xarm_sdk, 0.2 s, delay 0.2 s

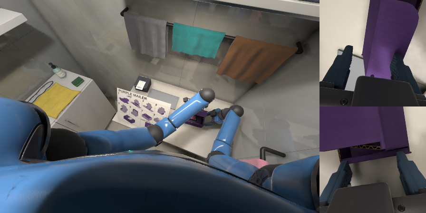R 468 -283 71, 7 44 -90, 99 -16 0, 74. L 491 -174 189, 24 -4 -97, -96 15 -24, 62. Base. Camera 91 12 876, 47 7 -88, 15 -99 0
right.set_servo_cartesian([467.9, -282.5, 70.5, 179.8, -26.5, 81.2])
right.set_gripper_position(665)
left.set_servo_cartesian([490.7, -173.7, 189.1, -166.1, 0.0, -98.8])
left.set_gripper_position(560)
base.move(0.0, 0.0, 0.0)

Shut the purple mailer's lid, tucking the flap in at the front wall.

right.set_servo_cartesian([464.4, -281.9, 58.4, 180.0, -25.8, 81.1])
right.set_gripper_position(668)
left.set_servo_cartesian([475.7, -172.7, 142.5, -176.4, 0.0, -98.8])
left.set_gripper_position(562)
base.move(-0.2, 0.1, 0.0)
